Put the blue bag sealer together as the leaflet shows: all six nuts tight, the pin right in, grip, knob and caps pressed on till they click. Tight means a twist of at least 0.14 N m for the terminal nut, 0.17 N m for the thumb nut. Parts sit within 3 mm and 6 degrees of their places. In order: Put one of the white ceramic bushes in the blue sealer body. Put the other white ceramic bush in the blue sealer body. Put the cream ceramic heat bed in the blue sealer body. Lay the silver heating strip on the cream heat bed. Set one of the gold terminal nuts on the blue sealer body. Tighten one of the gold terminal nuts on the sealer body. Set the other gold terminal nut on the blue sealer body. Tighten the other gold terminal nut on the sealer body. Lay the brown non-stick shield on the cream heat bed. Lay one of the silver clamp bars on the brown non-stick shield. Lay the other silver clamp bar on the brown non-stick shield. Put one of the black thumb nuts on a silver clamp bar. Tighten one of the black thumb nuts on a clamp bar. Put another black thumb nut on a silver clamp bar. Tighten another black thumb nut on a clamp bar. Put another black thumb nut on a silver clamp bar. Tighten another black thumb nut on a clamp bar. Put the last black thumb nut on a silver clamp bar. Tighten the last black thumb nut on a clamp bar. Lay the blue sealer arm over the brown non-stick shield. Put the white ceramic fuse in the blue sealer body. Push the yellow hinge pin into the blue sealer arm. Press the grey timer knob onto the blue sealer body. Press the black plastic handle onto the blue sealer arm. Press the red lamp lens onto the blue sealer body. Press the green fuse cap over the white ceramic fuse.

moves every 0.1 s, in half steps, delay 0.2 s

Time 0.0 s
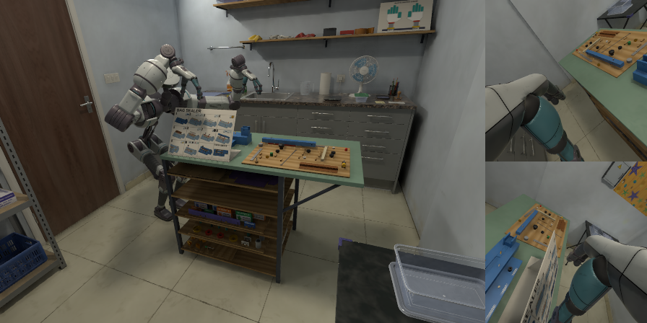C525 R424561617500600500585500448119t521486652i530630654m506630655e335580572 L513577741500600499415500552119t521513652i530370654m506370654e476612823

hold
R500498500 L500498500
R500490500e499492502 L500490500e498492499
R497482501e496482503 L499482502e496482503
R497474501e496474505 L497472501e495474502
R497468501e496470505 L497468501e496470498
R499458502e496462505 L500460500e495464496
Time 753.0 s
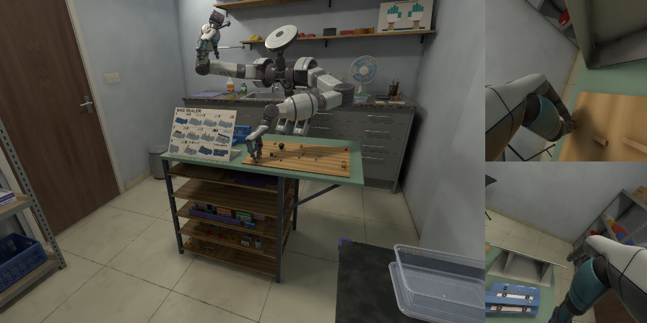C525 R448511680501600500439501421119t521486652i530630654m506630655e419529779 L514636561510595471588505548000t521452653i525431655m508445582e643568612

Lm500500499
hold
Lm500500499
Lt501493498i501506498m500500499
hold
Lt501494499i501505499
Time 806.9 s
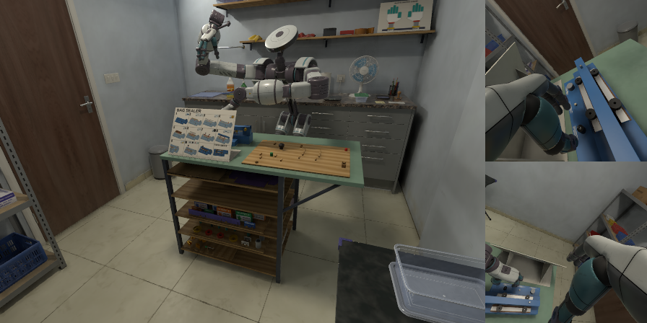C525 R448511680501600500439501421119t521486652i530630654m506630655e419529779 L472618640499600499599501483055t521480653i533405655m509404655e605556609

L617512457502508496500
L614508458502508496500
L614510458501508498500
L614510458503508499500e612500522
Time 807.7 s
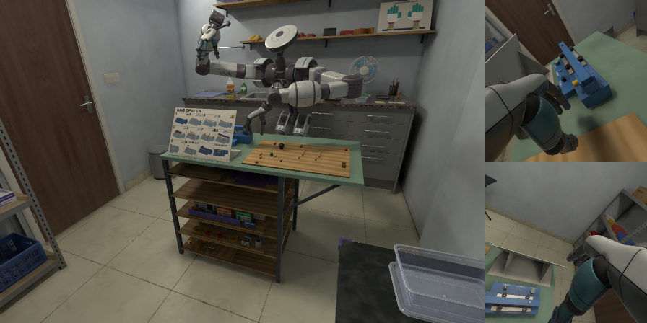C525 R448511680501600500439501421119t521486652i530630654m506630655e419529779 L520621622499600500596501471055t521480653i533405655m509404655e654557613

L614510458501508498500e587496541
L603508462501506498500e575494539
L587508467501506498500
L563506475
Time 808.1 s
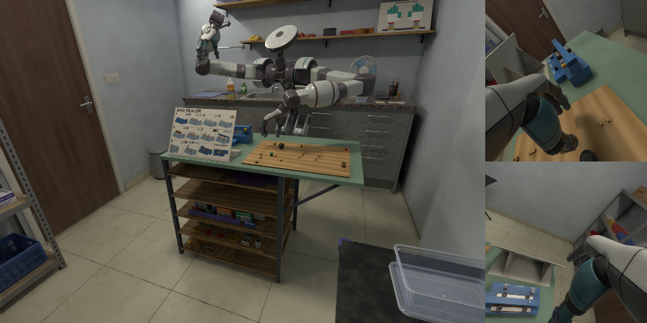C525 R448511680501600500439501421119t521486652i530630654m506630655e419529779 L546623613499600499594501465055t521480653i533405655m509404655e679556623

L541504485
L519504494502502496500
L505502498
hold
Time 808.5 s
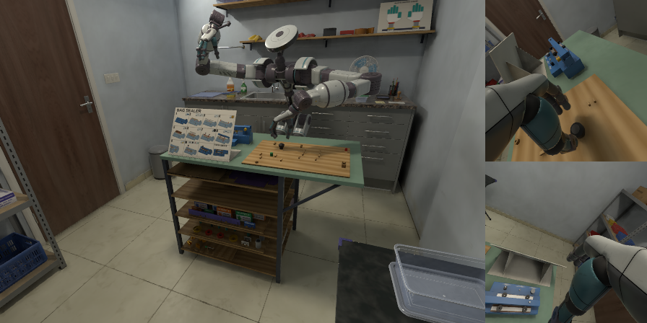C525 R448511680501600500439501421119t521486652i530630654m506630655e419529779 L556623609499600500593501464055t521480653i533405655m509404655e685556627

hold
L500516500t500496500i500502500m500503500
L500532500t500493500i500505500m500506500
L498548499i500505500
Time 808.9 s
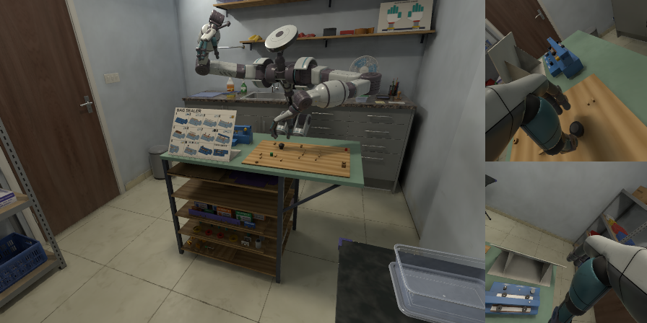C525 R448511680501600500439501421119t521486652i530630654m506630655e419529779 L556624609500600500593500463054t521479653i533405655m509404655e685556627

L498554499499500502500t500495500i500505500m500506500
L500548500t500496500i500505500m500506500
L502532501t500496500i500506500m500506500
L500514500t500496500i500506500m500506500e496498498
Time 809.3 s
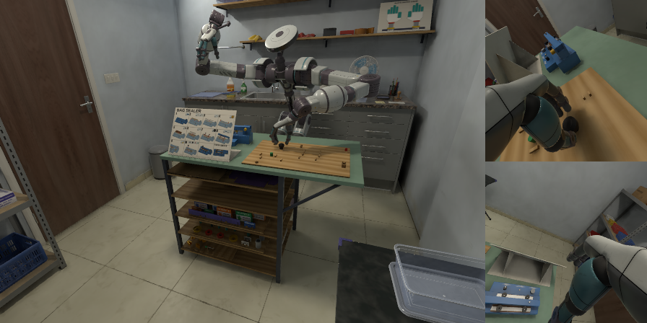C525 R448511680501600500439501421119t521486652i530630654m506630655e419529779 L556634609500600500593500463040t522472653i533411655m509412655e684558627

L500504500t500495500i500506500m500506500
Lt500495500i500506500m500506500
Lt499500500i500506500m500501499
Lt500495498i500502499m500503498
